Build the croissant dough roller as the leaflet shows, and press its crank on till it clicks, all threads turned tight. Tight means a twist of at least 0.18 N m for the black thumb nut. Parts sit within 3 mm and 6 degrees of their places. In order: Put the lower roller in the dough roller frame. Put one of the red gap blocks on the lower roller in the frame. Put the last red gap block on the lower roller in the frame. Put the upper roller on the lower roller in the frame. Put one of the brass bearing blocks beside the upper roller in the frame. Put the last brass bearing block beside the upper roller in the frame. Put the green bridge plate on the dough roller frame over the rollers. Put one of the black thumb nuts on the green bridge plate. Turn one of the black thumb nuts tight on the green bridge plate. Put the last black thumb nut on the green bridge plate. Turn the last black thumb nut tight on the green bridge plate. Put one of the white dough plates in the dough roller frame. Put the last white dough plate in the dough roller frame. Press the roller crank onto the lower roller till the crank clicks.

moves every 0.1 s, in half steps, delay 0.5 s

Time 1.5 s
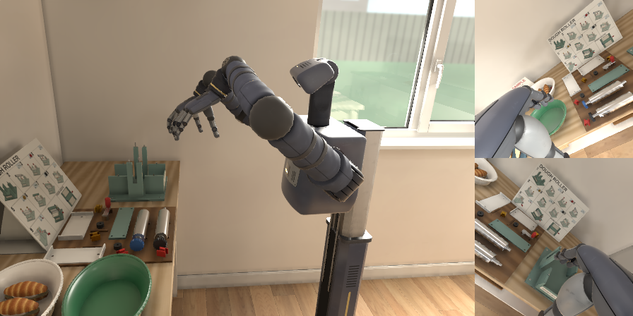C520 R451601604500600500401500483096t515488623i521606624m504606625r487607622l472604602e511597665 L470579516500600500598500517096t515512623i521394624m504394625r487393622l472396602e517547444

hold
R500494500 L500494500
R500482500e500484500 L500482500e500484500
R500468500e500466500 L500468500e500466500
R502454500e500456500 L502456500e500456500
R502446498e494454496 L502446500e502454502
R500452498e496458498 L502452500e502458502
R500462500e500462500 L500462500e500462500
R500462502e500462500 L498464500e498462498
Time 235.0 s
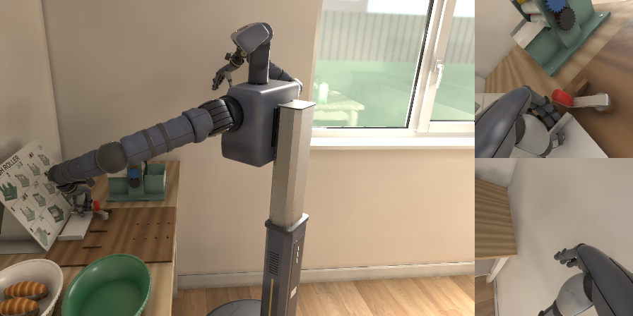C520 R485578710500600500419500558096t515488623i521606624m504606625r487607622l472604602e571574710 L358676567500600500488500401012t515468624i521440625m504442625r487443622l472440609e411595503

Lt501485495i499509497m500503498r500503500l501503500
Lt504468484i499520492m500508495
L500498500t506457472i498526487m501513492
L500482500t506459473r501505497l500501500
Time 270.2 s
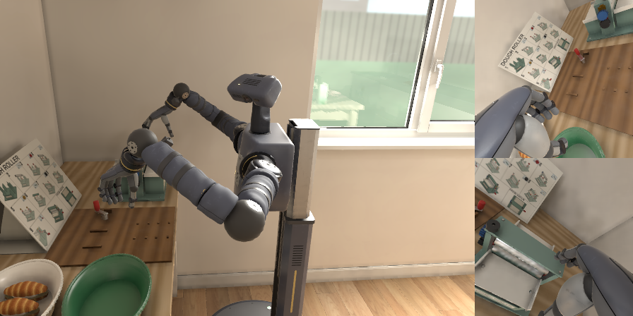C520 R415623650500600500400500493096t515488623i521606624m504606625r487607622l472604602e481618705 L423621484500600499581500442039t515480624i521426625m504426625r488425622l473423609e504608436

hold
E499500
E485499
E458498
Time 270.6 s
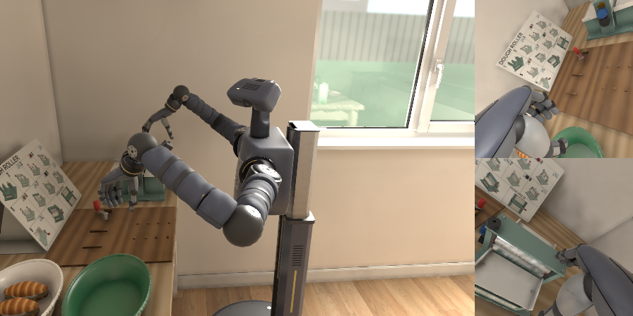C520 R415624650500600500400500493096t515488623i521606624m504606625r487607622l472604602e481619705 L423622484500600500581500441039t515480624i521426625m504426625r488425622l473423609e504609436

E424497
E393497
E372496
E364496
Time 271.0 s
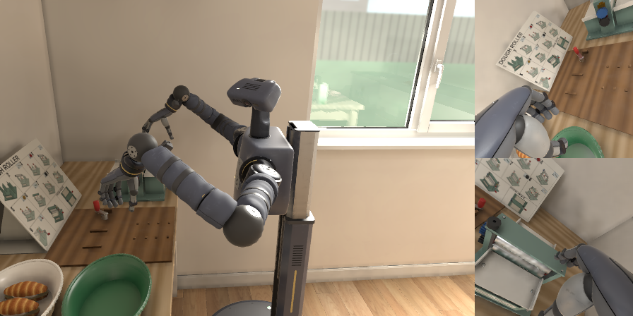C520 R415624650500600500400500493096t515488623i521606624m504606625r487607622l472604602e481619705 L423622484500600500581500441039t515480624i521426625m504426625r488425622l473423609e504609436

E371496
E393497
E426498
hold
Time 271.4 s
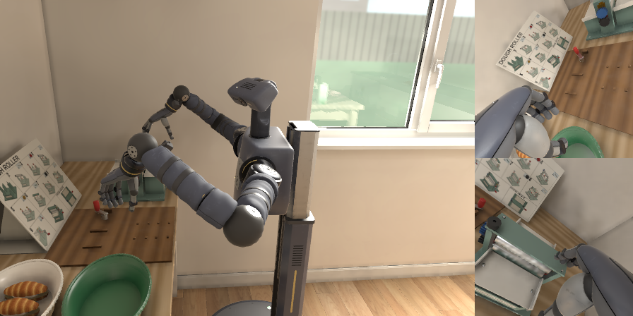C520 R415624650500600500400500493096t515488623i521606624m504606625r487607622l472604602e481619705 L423622484500600500581500442039t515480624i521426625m504426625r488425622l473423609e504609436

hold
hold
hold
hold
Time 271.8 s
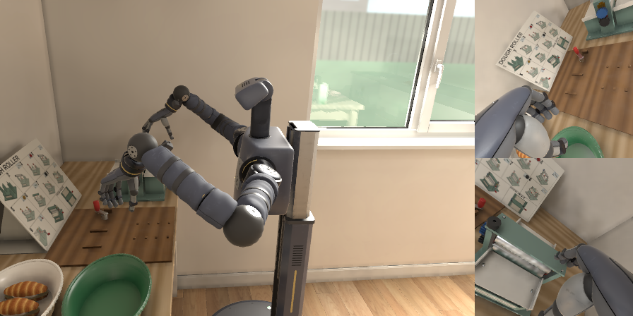C520 R415624650500600500400500493096t515488623i521606624m504606625r487607622l472604602e481619705 L423622484500600500581500442039t515480624i521426625m504426625r488425622l473423609e504609436

hold
hold
R490500471504496501500t500508501i500492501m500492500r500492500l500494503
R477500441510492503500t500512501i500488501m500488500r500488500l500491505
R468502416514490502500t500512501i500487501m500488500r500488500
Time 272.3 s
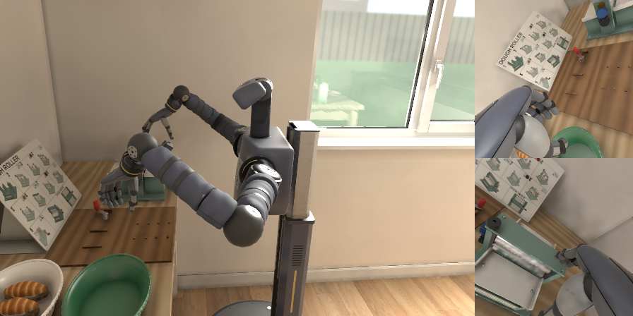C520 R415624650500600500400500493096t515488623i521606624m504606625r487607622l472604602e481619705 L423622484500600500581500442039t515480624i521426625m504426625r488425622l473423609e504609436

R462506403518488501500t500512500i500489500m500488500r500488500l501494503e404488437 Le500500500
R461506399519486503500t500512500i500489500m500488500r500488500l501491503e413472432 Le500500500
R463504398519486503500t500512500i500490500m500488500r500488500l500490502e426460434
R463504400517486504500t500506500i500494500r500493500l500491501e435452431
R463506400517486504500t501512499i500495499m500497499r500495500l499495499e440454424
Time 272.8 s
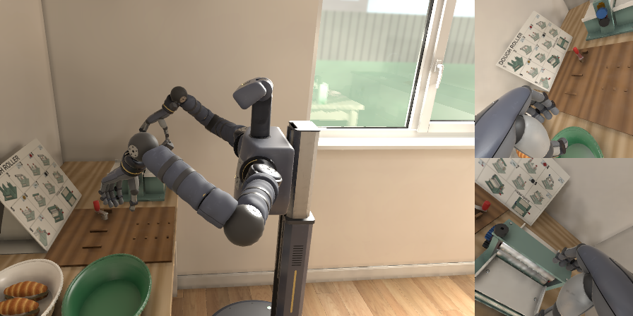C520 R411624639499600506401499488080t515499624i521594626m504595625r488595622l472597606e468620698 L423622484500600499581500442039t515480624i521426625m504426625r488425622l473423609e504609436

R464516402517488504500t500501500i500497500m500497500r500497500l500503499
R464528404517488504500t500503500i500496500m500496500r500496500l500499499
R465544410517488504500t500513498i500491499m500495500l500496499
R468558418514488502500t500501500i500498500m500498500l500500499
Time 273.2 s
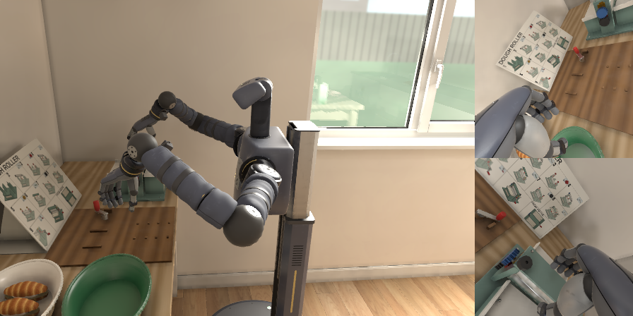C520 R402625617496598520402500478054t515512624i521581626m504581625r488581622l473584611e451612683 L423622484500600499581500441039t515480624i521426625m504426625r488425622l473423609e504609436

R470566421512488502500l500498500
R473566423513490504500
R473568423513490504500
R470568421512488502500i500501500
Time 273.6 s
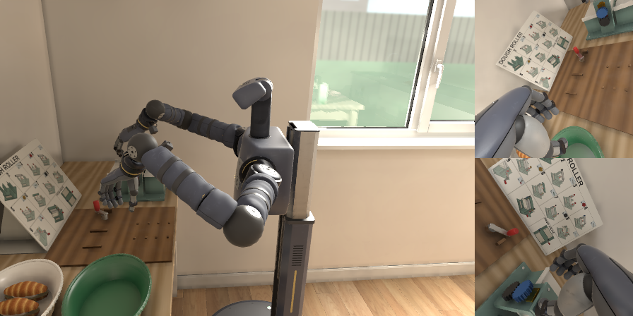C520 R395629599492595531405502470045t515517624i521577625m504577625r488578622l473582610e442608669 L423623483500600499581500442039t515480624i521426625m504426625r488425622l473423609e504609436

R470566421512488502500
R471564425513490504500
R477554439510492503500
R483542456506494501500
